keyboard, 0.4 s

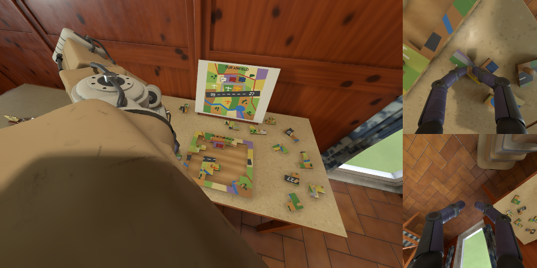R 435 295 -216, 0 100 0, -51 0 86, 18, tips 0 -17 146, 0 17 147. L -147 585 345, 7 99 -12, -86 0 -52, 8, tips 0 12 147, 0 -13 147. Base. Head 59 51. Camera 613, 0 78 62, 100 0 0

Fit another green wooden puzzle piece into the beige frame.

L> d1 r6 x8 thumb 0 -9 -5 index 0 13 -7
